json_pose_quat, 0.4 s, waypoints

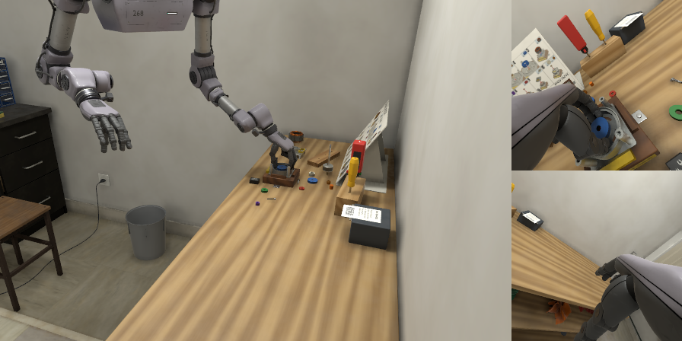R 323 -291 287, 35 -8 -93, 93 13 34, 96, tips 15 -12 123, 26 105 124, 5 106 125, -16 106 122, -40 102 103. L 344 361 59, 1 0 -100, -88 -48 -1, 37, tips 15 -21 124, 23 -73 126, 5 -73 126, -12 -41 60, -27 -39 54. Base. Camera 1273 -666 658, -66 63 -41, 68 73 3
{"right": {"position": [0.323, -0.291, 0.287], "rotation": [0.158, 0.653, 0.735, 0.089], "gripper": 0.096, "thumb": [0.015, -0.012, 0.123], "index": [0.026, 0.105, 0.124], "middle": [0.005, 0.106, 0.125], "ring": [-0.016, 0.106, 0.122], "little": [-0.040, 0.102, 0.103]}, "left": {"position": [0.344, 0.361, 0.059], "rotation": [0.003, -0.860, 0.510, -0.002], "gripper": 0.037, "thumb": [0.015, -0.021, 0.124], "index": [0.023, -0.073, 0.126], "middle": [0.005, -0.073, 0.126], "ring": [-0.012, -0.041, 0.060], "little": [-0.027, -0.039, 0.054]}, "base": [0.000, 0.000, 0.000]}

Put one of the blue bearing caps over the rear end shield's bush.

{"left": {"position": [0.343, 0.361, 0.061], "rotation": [0.003, -0.861, 0.508, -0.002], "gripper": 0.047, "thumb": [0.015, -0.015, 0.124], "index": [0.023, -0.078, 0.126], "middle": [0.005, -0.078, 0.125], "ring": [-0.011, -0.041, 0.059], "little": [-0.027, -0.039, 0.053]}}
